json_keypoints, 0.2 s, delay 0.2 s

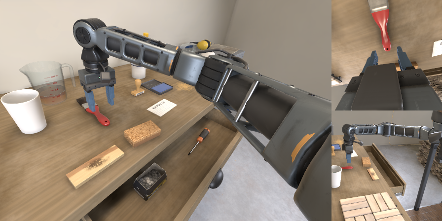R 910 -170 239, -1 0 -100, -10 -99 0, 57. Camera 456 81 562, 48 -67 -56, -76 -64 10
{"arm": {"points": [910.9, -169.9, 358.8, 913.6, -131.4, 238.8, 905.6, -207.9, 238.8]}}

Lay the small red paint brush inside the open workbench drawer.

{"arm": {"points": [912.7, -170.0, 305.5, 915.1, -135.9, 185.6, 907.4, -203.5, 185.5]}}
